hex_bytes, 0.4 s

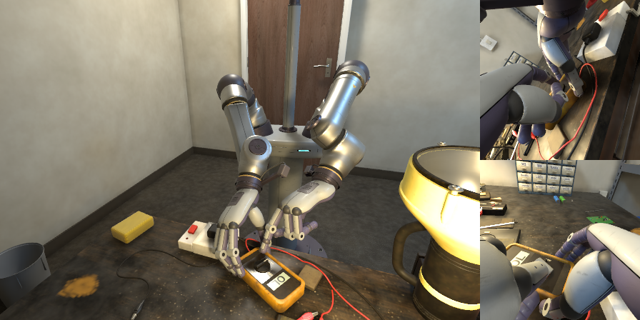R 17 419 427, 27 86 -42, -73 -10 -68, 69, tips 18 9 137, 27 96 138, 5 94 138, -15 91 133. L 107 405 447, -9 92 -37, 85 26 45, 0, tips 36 -85 104, 29 -124 133, 6 -27 84, -11 -25 77. Camera 444, -1 40 92, 100 2 0

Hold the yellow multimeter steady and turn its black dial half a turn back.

8008008008008008007B980080080080080080080080080080080080084783489C800800800FFF800800800800800800800800800800800800
